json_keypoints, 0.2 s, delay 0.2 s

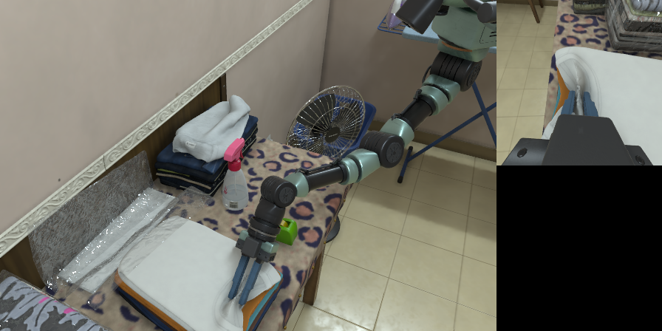R 731 263 88, 50 41 -76, 63 -78 0, 16. Camera 884 782 876, -25 -74 -62, -95 32 0
{"arm": {"points": [670.6, 214.0, 179.2, 719.7, 276.6, 87.6, 742.4, 248.6, 87.8]}}

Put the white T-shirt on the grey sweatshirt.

{"arm": {"points": [669.4, 212.6, 200.3, 720.3, 271.2, 107.7, 738.0, 249.0, 107.7]}}
